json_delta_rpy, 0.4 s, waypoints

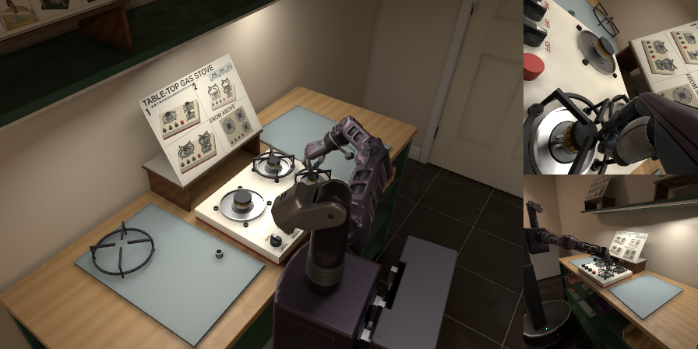R 318 -655 909, 16 -14 -98, 83 55 6, 0, tips 12 32 104, 20 44 106, 6 45 105, -8 35 47, -18 35 43. Base. Camera -84 494 1873, 35 -69 -64, -89 -46 0

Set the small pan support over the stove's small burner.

{"arm": {"position": {"x": -0.9, "y": -1.1, "z": -0.9}, "rotation": {"roll": 1.3, "pitch": -0.8, "yaw": 0.0}, "thumb": {"thumb_x": 4.7, "thumb_y": 30.8, "thumb_z": -17.4}, "index": {"index_x": -4.8, "index_y": -17.3, "index_z": -9.0}, "middle": {"middle_x": -2.1, "middle_y": -14.4, "middle_z": -8.6}, "ring": {"ring_x": -0.3, "ring_y": -0.7, "ring_z": 0.6}, "little": {"little_x": 0.3, "little_y": 0.0, "little_z": -0.1}}}
